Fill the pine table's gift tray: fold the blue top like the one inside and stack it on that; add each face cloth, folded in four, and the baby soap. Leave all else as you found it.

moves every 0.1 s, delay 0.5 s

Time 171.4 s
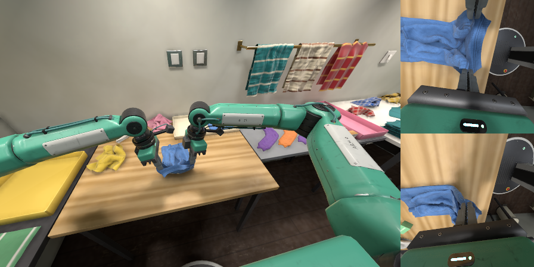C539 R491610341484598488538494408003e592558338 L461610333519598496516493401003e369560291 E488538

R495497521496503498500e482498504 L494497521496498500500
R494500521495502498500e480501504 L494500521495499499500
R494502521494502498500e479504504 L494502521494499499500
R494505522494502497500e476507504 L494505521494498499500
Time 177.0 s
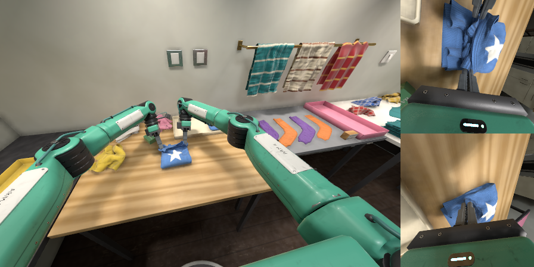C539 R479629386496585448522450416003e538571340 L449629378529586457522450416003e406573312 E488538

hold
hold
R501499498500500500510 L500499499500500500510
R500499499 L500500500
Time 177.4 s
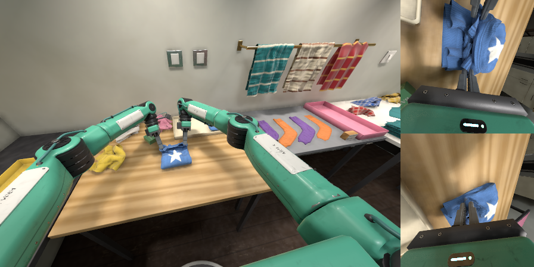C539 R479630386496585448522450416008e538571340 L449629378529585457522450416004e406572313 E488538

R500499500501500501500 L500500501501500500500
R499500501504500501500 L500500502504500501500
R499500503507500502500 L500499504507500502500
R498499505507500502500 L500499506507500502500
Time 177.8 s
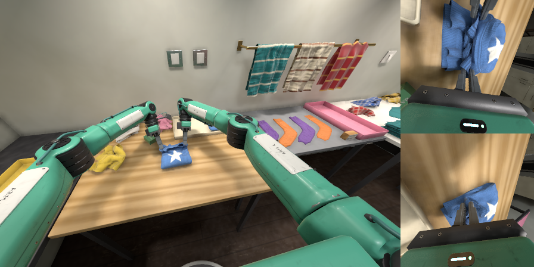C539 R479630386496585448522450416009e538571340 L449629378529585457522450416017e406572313 E488538

R497499508507500502500 L499500509507500502500
R497500510507500502500 L499501511507500502500
R497500511507500502503 L498500512507500502503
R497499512507500502500 L498500512507500502500
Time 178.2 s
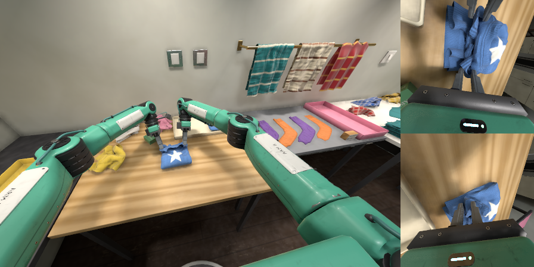C539 R478630387495586450523452415018e538571340 L449630379528587459523452415018e406572312 E488538

R496499512507500502500 L498500512508500502500
R496499511507500502500 L498500512508500502500
R496499509508500502500 L498499511507500502500
R497499508508500502500 L498499510507500502500
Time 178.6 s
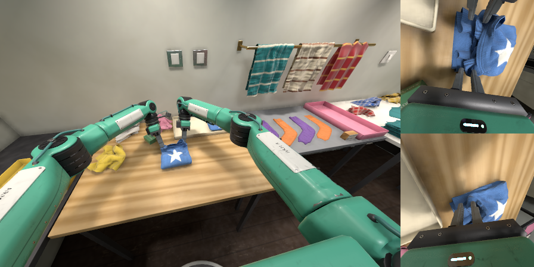C539 R477630392492592461524463410018e540570341 L448631384525592469524463410020e405571312 E488538

R499499507507500502500 L499499508507500502500
R499499504507500502500 L499499506507500502500
R500497501506500502503 L499497503507500501503
R502492500505500502500 L498492501505500501500e494493497
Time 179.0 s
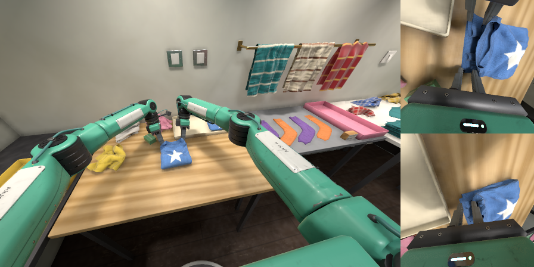C539 R475630397490595470525474407021e539568341 L447631390523595480525474407021e405570312 E488538

R503486499504500502503 L496485500504500501503
R504480499504500501500 L496478499504500501500
R506478500504500501503 L494476498504500501503
R507478500504500501500 L493477497504500501500
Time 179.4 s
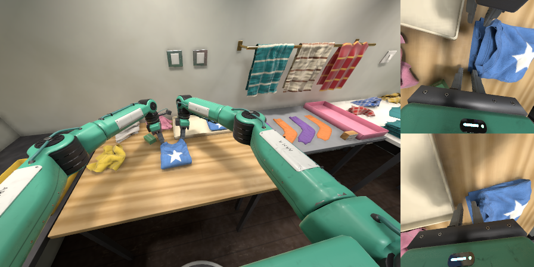C539 R474630400487597481526484405023e543567341 L446631394520597489525485404023e404570312 E488538

R508482499503499500503 L491481495503500502503
R511486497503496499500 L489485492501500503500
R516489493502493498503 L486489487500500503503
R523490489502492497500 L483490481500500504500
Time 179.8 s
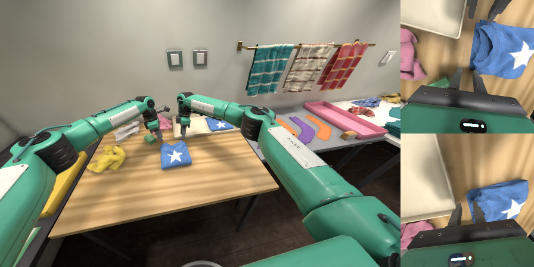C539 R475625401485598487526491404030e550564343 L444625394519598496525491404030e399566310 E488538

R526490485503492497504 L480489476500500504504
R530490481503492497500 L479490472500500504500e475491484
R532492480502492497503 L478492470500500504503e473490480
R531493480502493497500 L477492469500500504500
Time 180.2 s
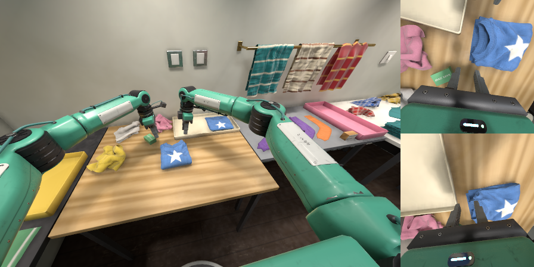C539 R479618401486599492530496405036e557560343 L440617392515599499526495403036e393562308 E488538

R530493480502493497503 L478493471499500504503
R527494482502492497500 L481493473500500504500
R523495485502492497504 L484495477500500504504
R518496488502492497500 L487496482499500504500
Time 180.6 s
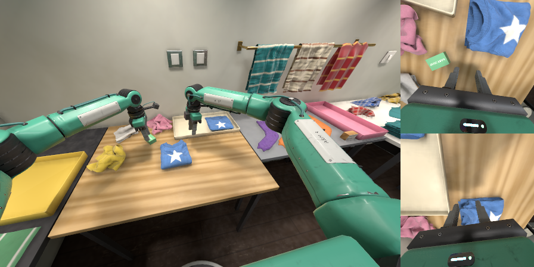C539 R491613394491599495541498409043e570555343 L431613381509600500526498403043e382558301 E488538

R512497492502494497500e507495498 L492497488499500503500
Re500496500
hold
R500500499500500500500
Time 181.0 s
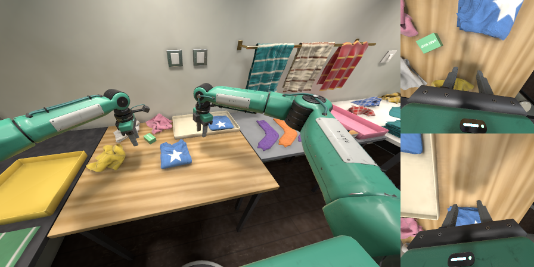C539 R503610386496600498551500414050e585552340 L422610369503600501526500403051e370554292 E488538

hold
hold
hold
L500499499
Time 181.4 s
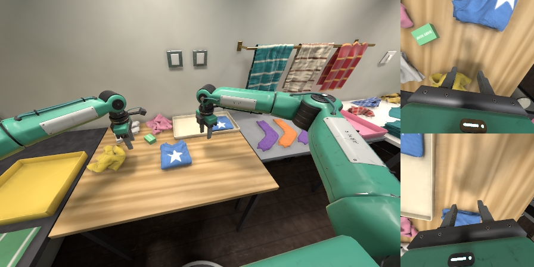C539 R507610384500600500557500418050e590551339 L419610366500600500526500403050e366553289 E488538

R500499500
hold
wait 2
R496500497500492500500
R491501495500485500503
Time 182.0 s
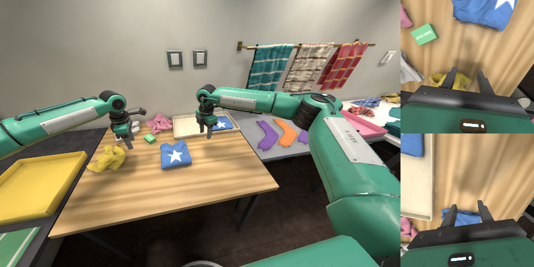C539 R507610384500600500557500418050e590551339 L419610366500600500526500403050e367553289 E488538

R486503494500482500500
R482504493500482500500
R479505492500482500500
R477505491501482500504
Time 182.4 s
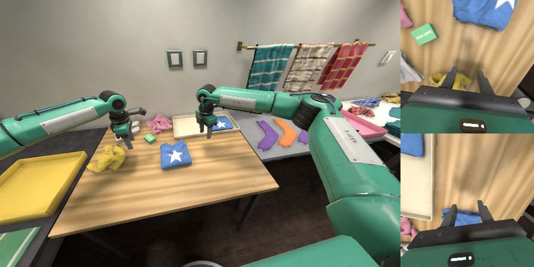C539 R507610384500600500557500418050e590551339 L419610366500600500526500403050e367553289 E488538

R475506490501483500500
R474506489500483500500
R473507489500482500500
R473507490500482500503
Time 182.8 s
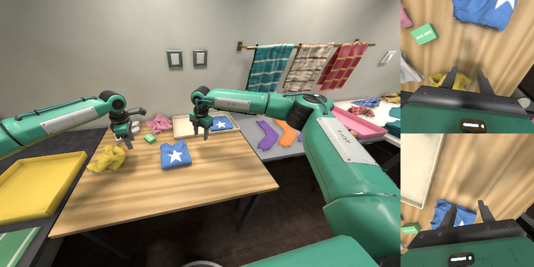C539 R500612382500600499578500437053e585552340 L419610366500600500526500403050e367553289 E488538

R474508489500482500500
R475508490500483500500
R476508491500483500500
R478508491501482501503
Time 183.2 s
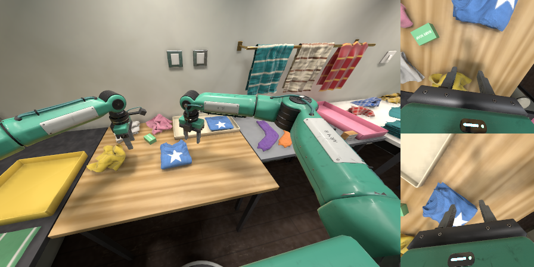C539 R489615378500600500592500460057e577554342 L419610366500600500526500403050e367553289 E488538

R482508492501482501500
R485508493500483500500
R489509495500483500500
R493509497500483500500
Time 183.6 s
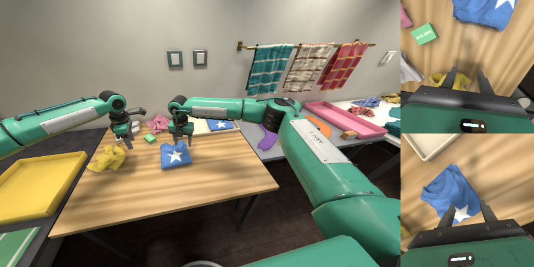C539 R477619374500600499599500486060e567556343 L419610366500600500526500403050e367553289 E488538

R497509498500490500500
R499510498500497500503
R500512499
R500512499
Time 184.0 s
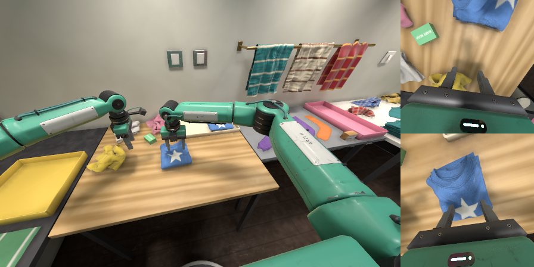C539 R469623371500600500599500514063e559559344 L419610366500600500526500403050e367553289 E488538

R500512499501500501497
R500511499
R501509499500500500500
R501506499
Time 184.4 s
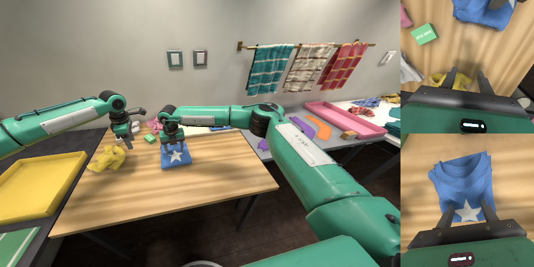C539 R467628370500600500597500526066e557561344 L419610366500600500526500403050e367553289 E488538

R501503500
hold
R501500499500500500503
R501500499500500500503
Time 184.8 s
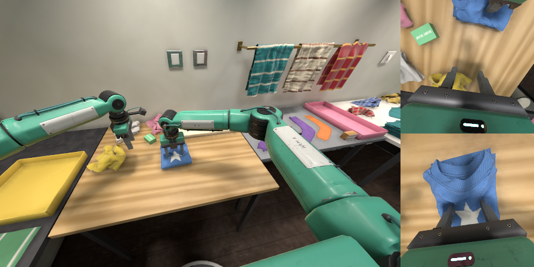C539 R467633370500600500597500526063e556564343 L419610366500600500526500403050e367553289 E488538

R501500500500500500503
R501499500500500500497
hold
hold
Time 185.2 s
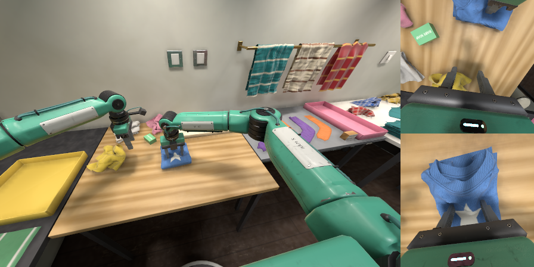C539 R467635370500600500597500526063e556565343 L419610366500600500526500403050e367553289 E488538

hold
hold
hold
R501500499500500500503
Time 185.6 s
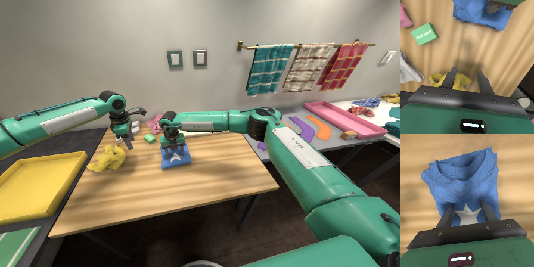C539 R467635370500600500597500526063e556565343 L419610366500600500526500403050e367553289 E488538

hold
R501500499500500500497
R501501499
R501503500
R501503500
R501502498
R501501497
